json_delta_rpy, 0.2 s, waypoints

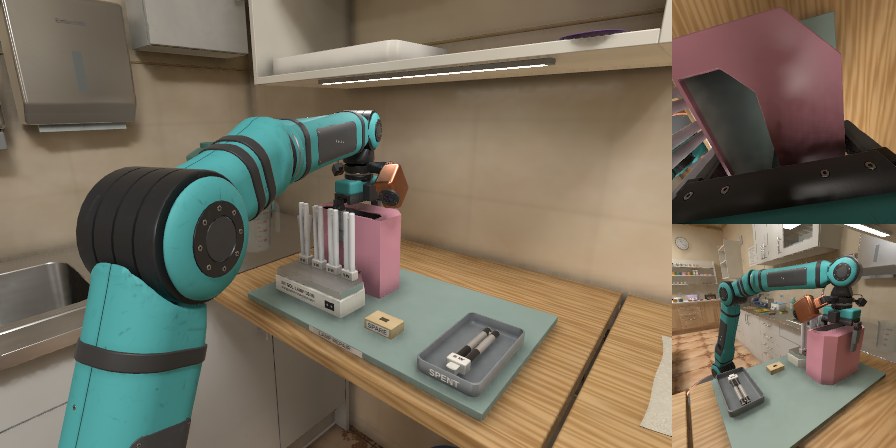R 844 -50 137, -1 0 -100, 91 -42 -1, 110. Camera 20 -277 401, 91 31 -28, 32 -95 -2

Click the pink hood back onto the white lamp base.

{"arm": {"position": {"x": -0.1, "y": 0.4, "z": -2.0}, "rotation": {"roll": 0.3, "pitch": -0.2, "yaw": 0.0}}}
